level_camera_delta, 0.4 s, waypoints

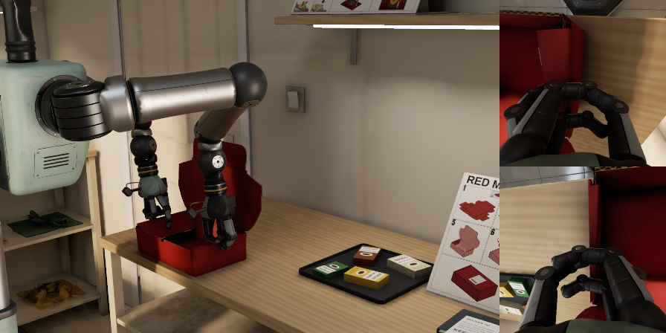R -87 627 1663, 10 99 -11, -67 14 73, 11, tips 0 2 131, 23 -20 100, 0 31 145, -23 -21 100. L -288 628 1881, 14 98 -16, -64 22 73, 35, tips 0 -2 134, 23 20 92, 0 -55 144, -23 24 93. Base. Camera 685, -1 24 97, 100 3 0

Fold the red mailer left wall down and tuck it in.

R499506499499500500489t500502498i500502503m500496499r500501503 L501501500500500500481t500501500i500500500m500515503r500500500 B500500500
